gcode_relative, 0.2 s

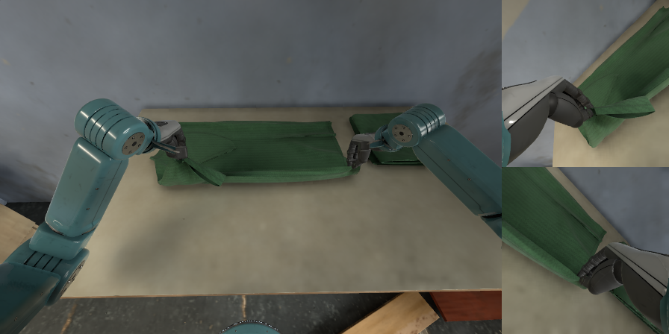R 565 -311 64, -14 0 -99, 99 0 -14, 0, tips 13 47 121, 21 54 124, 4 56 125. L 523 182 151, 12 0 -99, -99 0 -12, 0, tips 16 -45 122, 22 -56 125, 4 -55 123. Base. Head 0 49. Camera 165 0 513, 66 0 -75, 0 -100 0

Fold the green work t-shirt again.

T1 G91 G1 X5.8 Y0.1 Z2.5 A0.0 B1.3 C-0.1 S0.0
T2 G91 G1 X17.1 Y0.1 Z9.2 A0.1 B-0.5 C0.0 S0.0
